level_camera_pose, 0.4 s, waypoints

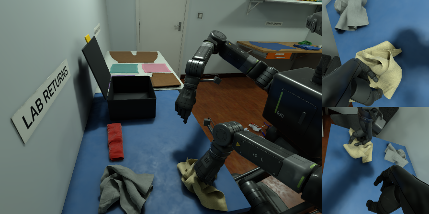R 144 440 617, 7 99 15, -40 17 -90, 24, tips 15 20 124, 15 74 125, 6 44 74, -10 40 66, -21 39 60. L 213 546 394, 43 89 15, 84 -45 29, 8, tips 15 -30 124, 16 -63 125, 6 -44 74, -10 -40 66, -22 -39 59. Base. Camera 577, 3 53 84, 100 -5 0
R536610404507599515460517410024t500500500i500500500m500500500r500500500l500500500 L553637349543589515584455529008t500500500i500500500m500500500r500500500l500500500 B500500500

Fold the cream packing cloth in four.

Ri500499500l501500500 L552636348543589515584455529016t500506500i500494500m500500501
